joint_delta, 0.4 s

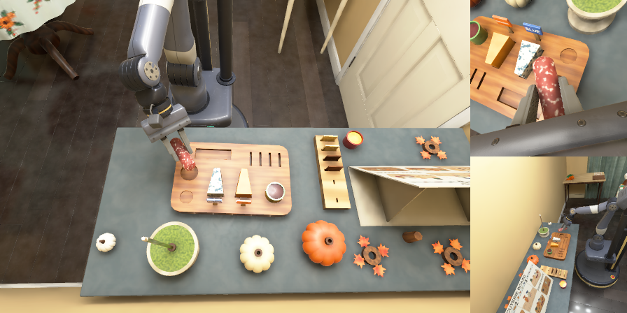R joints 7 -3 105 28 53 -52, 441 37 136, 50 32 -81, 54 -84 0, 32. Torso joints 256. Base. Camera 724 166 734, -41 3 -91, 1 100 2

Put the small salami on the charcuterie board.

R499524489563580315495 B500500500
